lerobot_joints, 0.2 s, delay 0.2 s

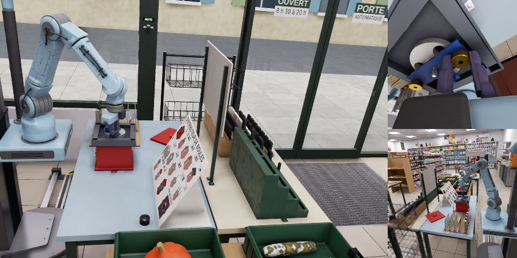R joints 42 20 12 116 -20 51 -10, 419 -228 986, 1 0 -100, -50 -87 0, 22. Torso joints 501. Base. Camera 433 -1578 1625, 22 88 -42, 98 -20 9
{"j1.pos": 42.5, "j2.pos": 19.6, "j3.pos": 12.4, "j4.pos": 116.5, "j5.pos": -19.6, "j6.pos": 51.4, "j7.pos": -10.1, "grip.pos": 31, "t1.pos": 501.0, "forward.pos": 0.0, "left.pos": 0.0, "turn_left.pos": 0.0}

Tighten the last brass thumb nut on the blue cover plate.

{"j1.pos": 32.6, "j2.pos": 20.3, "j3.pos": -0.2, "j4.pos": 114.7, "j5.pos": -13.4, "j6.pos": 51.8, "j7.pos": 34.9, "grip.pos": 1, "t1.pos": 501.1, "forward.pos": 0.0, "left.pos": -0.1, "turn_left.pos": 0.0}
